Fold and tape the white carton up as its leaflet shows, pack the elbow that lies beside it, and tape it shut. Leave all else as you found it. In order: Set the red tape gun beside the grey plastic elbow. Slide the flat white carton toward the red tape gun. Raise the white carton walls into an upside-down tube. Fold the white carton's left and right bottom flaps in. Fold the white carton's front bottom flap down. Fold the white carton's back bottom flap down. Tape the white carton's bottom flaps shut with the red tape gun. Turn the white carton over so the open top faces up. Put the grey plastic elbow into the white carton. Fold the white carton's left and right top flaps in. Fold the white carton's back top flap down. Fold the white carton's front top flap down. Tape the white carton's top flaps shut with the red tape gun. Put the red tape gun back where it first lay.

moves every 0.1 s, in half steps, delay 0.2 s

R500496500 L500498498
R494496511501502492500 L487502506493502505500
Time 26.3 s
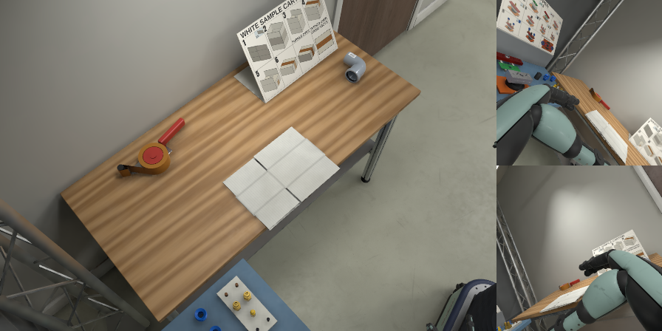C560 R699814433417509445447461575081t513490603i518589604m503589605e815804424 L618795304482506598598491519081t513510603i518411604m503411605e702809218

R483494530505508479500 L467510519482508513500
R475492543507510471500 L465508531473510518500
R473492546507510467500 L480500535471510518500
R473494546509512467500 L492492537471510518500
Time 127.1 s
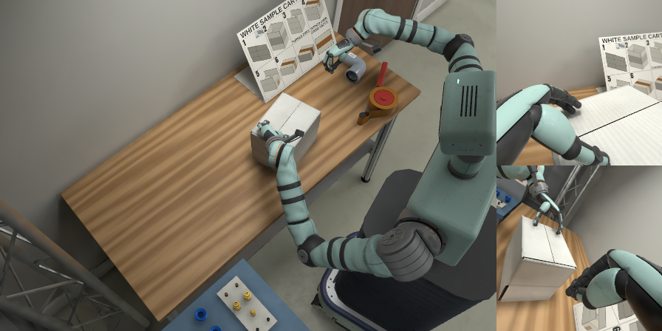C560 R566794512482595477405477479000t511541602i517537604m504542605e664769508 L516807459536574557578509438071t514502605i518419605m503418605e538810356

R583542537498524490500t502469503i500523501m500522500 Lt485501498
R583542537496522489500i499514498m500513499 Lm499502501
R583542537496522489500
R583542539496524487500
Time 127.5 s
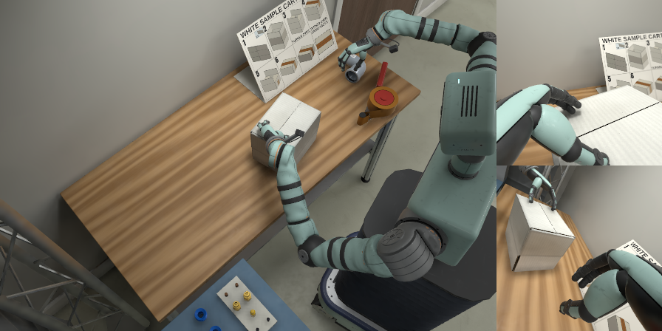C560 R584803521484596477401484498040t513514605i518567607m503567606e680763504 L516807459536574557579509439071t514502604i518419605m503418605e538810356

R583542539496524487500i500501500
R585544538498524490500 Lt484501498
R585542538498522490500
R585542540496522489500e527496482 Lt484501497
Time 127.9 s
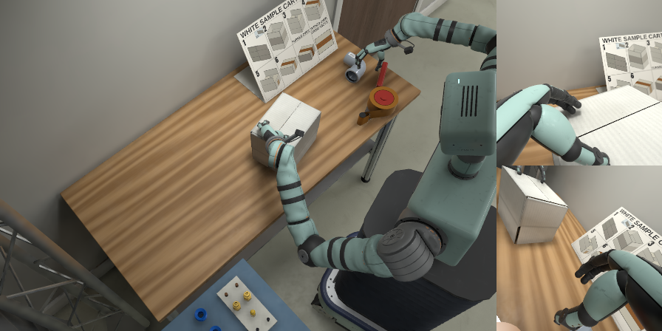C560 R603812530488596476402492517052t513507605i518572605m504571605e690760499 L516807459536574557579509439071t514502604i518419605m503419605e538810356

R566534531498520490500e521496485
R532516515e509500493 Lt484501497
R508502503 Lt484501497m499502500
hold
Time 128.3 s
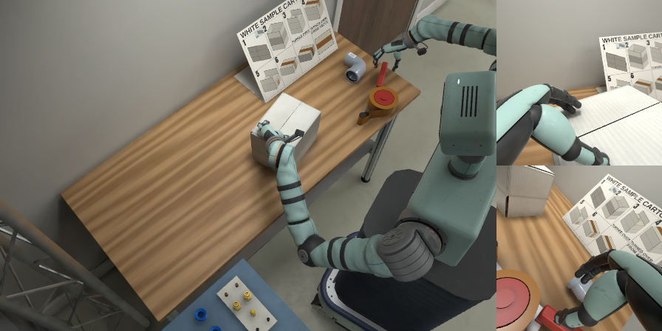C560 R621822538490596476406499533052t513507605i518571605m504571605e697759495 L516807459536574557579508439071t513503604i518419605m503419605e538810356

hold
Lt484500498
hold
R496498499 Lm499501501
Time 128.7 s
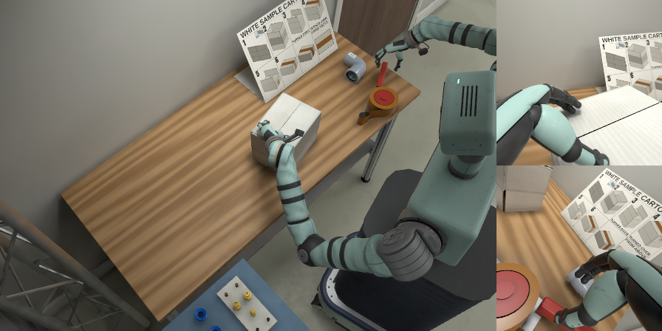C560 R622822539491597476406500534052t513507605i518571605m504571605e697759494 L516807460537574557578508438072t513503604i518419605m503419605e538810357

R494498499
hold
Lt483499498
hold
hold
